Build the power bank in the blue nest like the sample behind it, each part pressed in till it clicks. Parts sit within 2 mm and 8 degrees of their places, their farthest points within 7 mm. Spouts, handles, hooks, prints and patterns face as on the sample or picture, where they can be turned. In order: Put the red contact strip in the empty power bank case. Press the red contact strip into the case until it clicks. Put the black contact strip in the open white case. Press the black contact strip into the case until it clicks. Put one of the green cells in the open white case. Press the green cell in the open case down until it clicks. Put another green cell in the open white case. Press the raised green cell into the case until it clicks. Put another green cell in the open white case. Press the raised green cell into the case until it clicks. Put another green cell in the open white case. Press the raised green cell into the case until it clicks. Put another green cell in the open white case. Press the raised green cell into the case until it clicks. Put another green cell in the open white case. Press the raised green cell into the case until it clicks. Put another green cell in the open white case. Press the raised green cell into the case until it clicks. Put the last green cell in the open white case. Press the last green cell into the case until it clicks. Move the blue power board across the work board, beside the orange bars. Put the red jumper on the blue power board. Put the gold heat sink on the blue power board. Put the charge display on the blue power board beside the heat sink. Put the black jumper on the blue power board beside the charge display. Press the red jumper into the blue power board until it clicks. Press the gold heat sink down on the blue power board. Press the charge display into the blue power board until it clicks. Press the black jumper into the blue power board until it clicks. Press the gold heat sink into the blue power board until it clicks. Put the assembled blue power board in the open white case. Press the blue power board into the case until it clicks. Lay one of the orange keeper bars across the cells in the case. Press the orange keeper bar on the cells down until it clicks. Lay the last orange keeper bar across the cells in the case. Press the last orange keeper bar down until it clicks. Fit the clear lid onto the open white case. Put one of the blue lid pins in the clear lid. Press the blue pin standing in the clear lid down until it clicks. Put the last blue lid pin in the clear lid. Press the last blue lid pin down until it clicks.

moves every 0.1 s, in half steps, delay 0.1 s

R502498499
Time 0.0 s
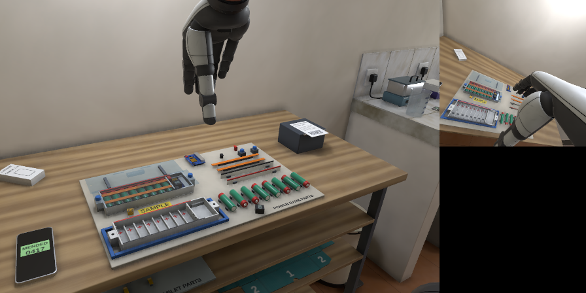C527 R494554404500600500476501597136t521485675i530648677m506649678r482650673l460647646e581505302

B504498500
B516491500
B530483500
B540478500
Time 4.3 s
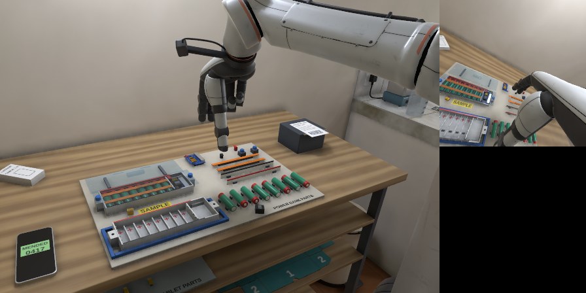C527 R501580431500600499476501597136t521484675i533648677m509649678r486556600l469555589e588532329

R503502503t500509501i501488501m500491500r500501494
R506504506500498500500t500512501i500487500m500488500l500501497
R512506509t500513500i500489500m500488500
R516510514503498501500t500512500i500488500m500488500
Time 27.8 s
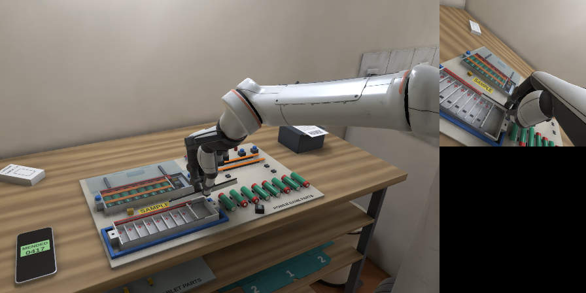C527 R493617423503600504450498587000t521555677i534574678m509574678r486560580l469560572e590532329

R438498410494498496500
R445502420
R455506433493500498500
R470508458
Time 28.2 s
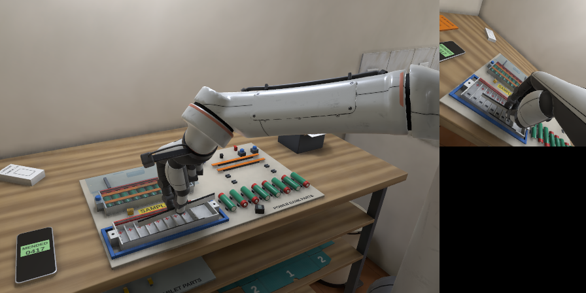C527 R482617406505600504450499587000t521555677i534574678m509574678r486560579l469560572e590532333

R486510478
R496508489
hold
hold
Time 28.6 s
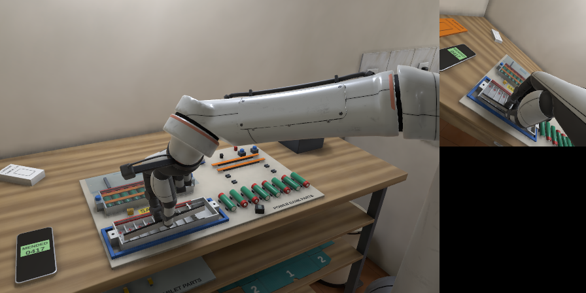C527 R477619399506600501450502587000t521555677i534574678m509574678r486560579l469560572e588531334

hold
hold
hold
R503500503
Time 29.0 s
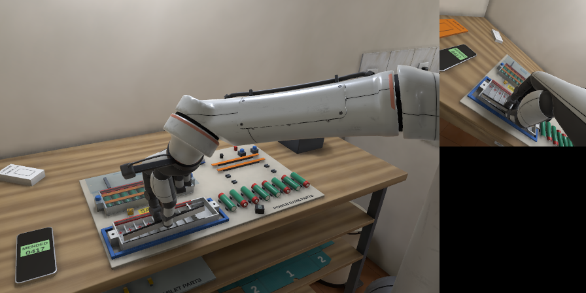C527 R477619399505600501450502587000t521555677i534574678m509574678r486560579l469560572e588531334

hold
hold
hold
R500506500502504499500
R498514501504508501500
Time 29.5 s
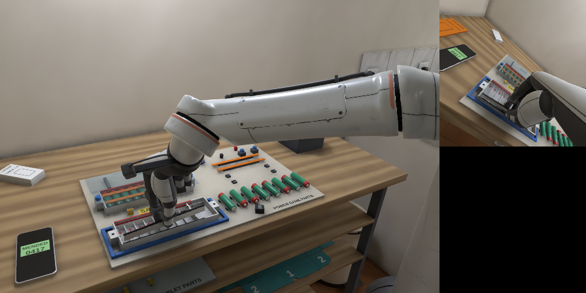C527 R477619400505600501450502587000t521555677i534574678m509574678r486560579l469560572e588531334

R498514501503506501500
R502510499
R504504499
R505502496499500503500
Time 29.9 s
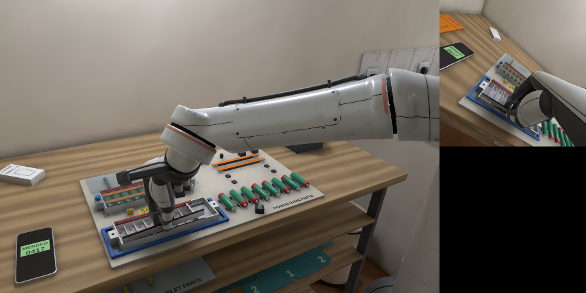C527 R477622400505600502453501589000t521555677i534574678m509574678r486560579l469560572e587531335

R505500496498500505500
R504502499496500508500
R502502499496500508500
hold
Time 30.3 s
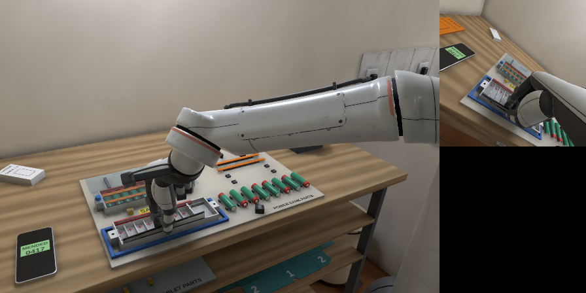C527 R477623399502600501453500588000t521555677i534574678m509574678r486560579l469560572e588531334

hold
Rt501509497i499495498m499496498r499501500
Rt500503499i499498499m500498499r500501500
Rt500499500i500501500m500501500r500499500
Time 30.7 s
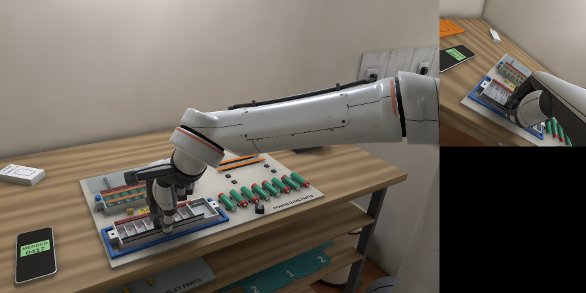C527 R477623399500600500453500588000t521555677i534573678m509574678r486560580l469560572e589532334

Rt500499500i500502500r500499500
Rt500499500i500502500m500502500
Rt500498500i500503500m500503500
Rt500495500i500507500m500507500r500500502l500499502
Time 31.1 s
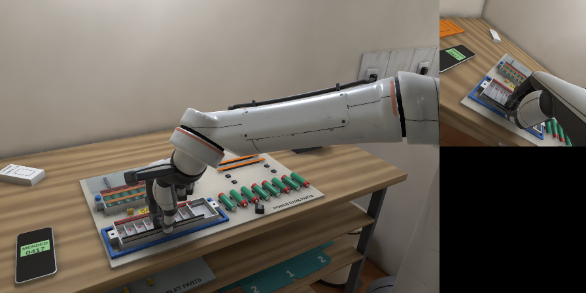C527 R477623399500600500453500588002t521553677i534576678m509577678r486560580l469560572e589532334

Ri500508500r500499503
Rt501498500i500505500m500504500r500498508l501497507
Rl501498504
Rm500501500l501498507
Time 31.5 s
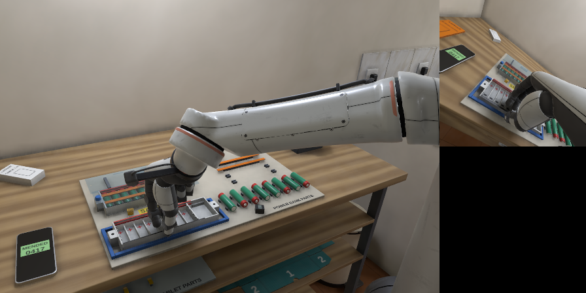C527 R477623399500600500453500588013t521549677i534583678m509583678r486558586l469557577e589532334

Rr500500503l501499506
Rr500500503
Rr500500503
Rr500500503l500500501
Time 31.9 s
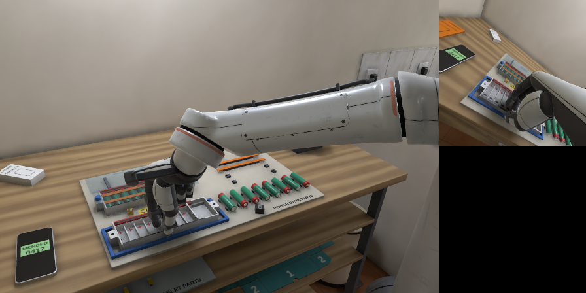C527 R477623399500600500453500588014t521549677i534583678m509584678r486557591l470555584e589532334

Rt500504500i500497500m500497500r500500503
R502492499t500504499i499498499m500498499r500500501
R499484503497500497500t500502500i499498500m500498500r500500501
R488492515481500488500t500503499i500499499m500499499
R479508529463498479500t500506498i500497499m500497499r500500497l501501498
